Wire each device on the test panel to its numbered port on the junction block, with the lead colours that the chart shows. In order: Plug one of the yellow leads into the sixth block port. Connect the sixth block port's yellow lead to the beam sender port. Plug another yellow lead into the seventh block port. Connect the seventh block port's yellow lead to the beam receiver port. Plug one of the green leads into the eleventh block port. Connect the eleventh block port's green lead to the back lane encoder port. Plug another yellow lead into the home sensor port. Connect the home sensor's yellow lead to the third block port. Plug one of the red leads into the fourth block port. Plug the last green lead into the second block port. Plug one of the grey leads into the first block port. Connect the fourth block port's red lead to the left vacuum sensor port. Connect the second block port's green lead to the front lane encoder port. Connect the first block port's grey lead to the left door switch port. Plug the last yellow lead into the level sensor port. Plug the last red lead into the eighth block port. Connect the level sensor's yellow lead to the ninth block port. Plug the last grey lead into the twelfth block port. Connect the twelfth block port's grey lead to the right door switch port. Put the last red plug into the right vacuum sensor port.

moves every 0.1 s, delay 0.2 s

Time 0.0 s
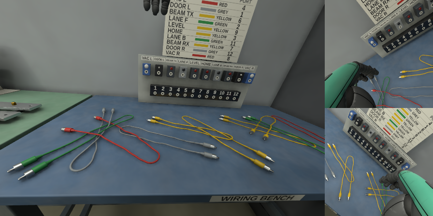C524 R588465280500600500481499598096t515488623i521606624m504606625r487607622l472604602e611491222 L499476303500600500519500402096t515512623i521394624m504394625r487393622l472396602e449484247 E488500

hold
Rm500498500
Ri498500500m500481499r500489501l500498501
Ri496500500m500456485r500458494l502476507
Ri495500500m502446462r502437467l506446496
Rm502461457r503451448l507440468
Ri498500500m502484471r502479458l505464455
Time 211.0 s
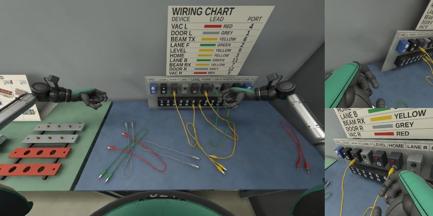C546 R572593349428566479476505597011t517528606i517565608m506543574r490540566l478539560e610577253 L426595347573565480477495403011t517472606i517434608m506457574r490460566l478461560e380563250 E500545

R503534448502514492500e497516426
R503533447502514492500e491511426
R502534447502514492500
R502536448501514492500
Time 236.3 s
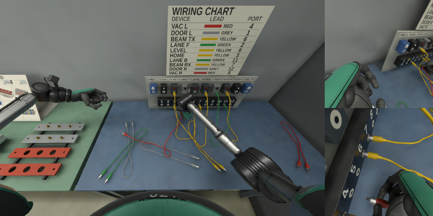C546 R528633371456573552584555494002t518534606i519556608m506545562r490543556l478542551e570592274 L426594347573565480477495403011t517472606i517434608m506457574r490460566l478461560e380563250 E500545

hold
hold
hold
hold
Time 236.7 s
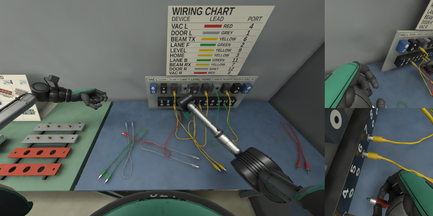C546 R528633371456573552584555494002t518534606i519556608m506545562r490543556l478542551e570592274 L426594347573565480477495403011t517472606i517434608m506457574r490460566l478461560e380563250 E500545

hold
hold
hold
hold
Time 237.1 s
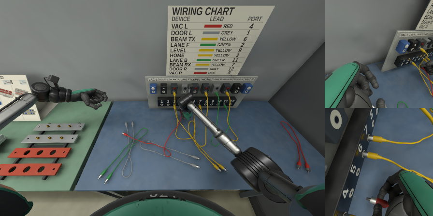C546 R528633371456573552584555494002t518534606i519556608m506545562r490543556l478542551e570592274 L426594347573565480477495403011t517472606i517434608m506457574r490460566l478461560e380563250 E500545

hold
hold
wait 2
R500499502
R501498509500502500500
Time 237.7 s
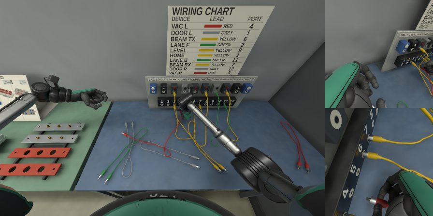C546 R528633371456573552584555494002t518534606i519556608m506545562r490543556l478542551e570592274 L426594347573565480477495403011t517472606i517434608m506457574r490460566l478461560e380563250 E500545

R502498516501503501500
R501498516501503501500
R501499512
R501499509
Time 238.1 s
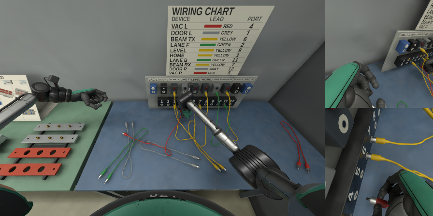C546 R528632375457572554583555492002t518534606i519556608m506545562r490543556l478542551e567590278 L426594347573565480477495403011t517472606i517434608m506457574r490460566l478461560e380563250 E500545

R500500506
R500499505
R500499504
hold
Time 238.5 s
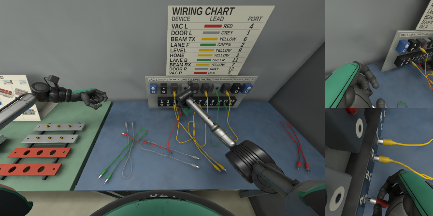C546 R528632379457572554583556492002t518534606i519556608m506545562r490543556l478542551e565588280 L426594347573565480477495403011t517472606i517434608m506457574r490460566l478461560e380563250 E500545

hold
R501499504
R502497506
R502496508
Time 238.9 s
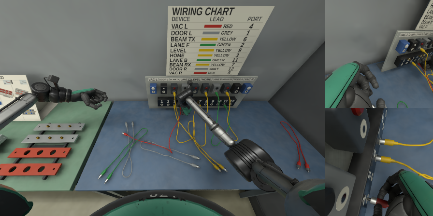C546 R528632380457572554583555492002t517534606i519556608m506545562r490543556l478542551e565588280 L426594347573565480477495403011t517472606i517434608m506457574r490460566l478461560e380563250 E500545

R501496509
R500497511
R500497512
R500497510
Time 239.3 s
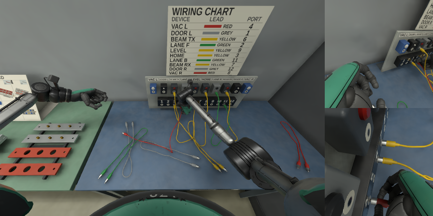C546 R529631382457573554583555491001t516534606i519556608m506545562r490543556l478542551e564587282 L426594347573565480477495403011t517472606i517434608m506457574r490460566l478461560e380563251 E500545

R500497508
R500498504
R501499500
R501499499
